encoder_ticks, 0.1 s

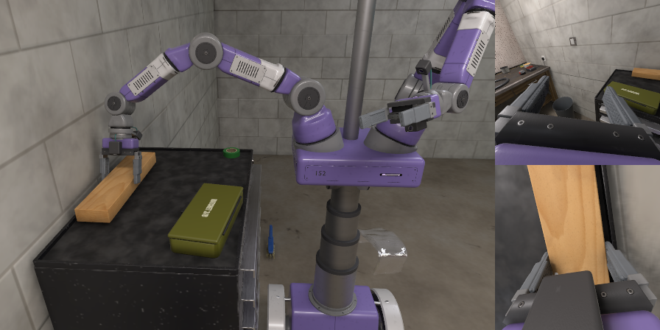R joints 77 39 -5 68 25 53 -94, 199 -721 43, 34 -1 -94, -2 -100 0, 89. L joints -23 13 -13 145 131 56 -12, 406 -40 306, 58 -81 -7, -78 -53 -33, 94. Torso joints 345. Camera 1139 -278 536, -91 -6 -42, -6 100 0
2920,2490,1985,2820,2332,2646,978,89,1783,2198,1903,3698,3534,2687,1915,94,345

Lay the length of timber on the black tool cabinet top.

2923,2517,1991,2797,2330,2647,963,94,1785,2197,1902,3700,3531,2689,1916,94,345
